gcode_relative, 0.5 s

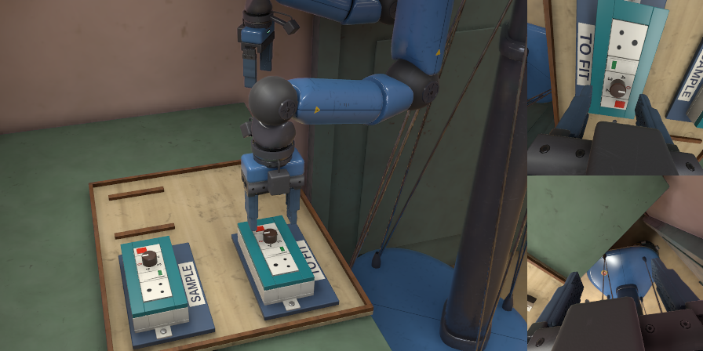R 461 -4 148, 0 0 -100, 0 -100 0, 94. L 259 479 114, 0 0 -100, 82 58 0, 60. Base. Camera -25 1311 775, 28 -79 -55, -94 -34 0

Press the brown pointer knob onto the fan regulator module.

T2 G91 G1 X-10.1 Y-15.7 Z35.0 A0.7 B0.1 C0.0 S59.6
